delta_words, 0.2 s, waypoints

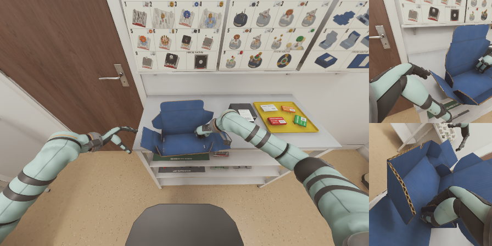R 84 534 363, -1 97 23, -99 -3 11, 0, tips 14 31 104, 17 41 103, 3 41 103. L -214 431 273, 68 73 1, 3 -2 -100, 81, tips 13 11 103, 18 -89 104, 3 -90 105. Base. Head 0 45. Camera 549, 0 76 65, 100 0 0

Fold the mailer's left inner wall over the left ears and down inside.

R down 7 away 1 tipaway 0t502526487i500487492m501495497 L right 33 up 9 away 7 tipnear 2 cw 4 tipleft 1t500500500i501500500m500500500 B500500500
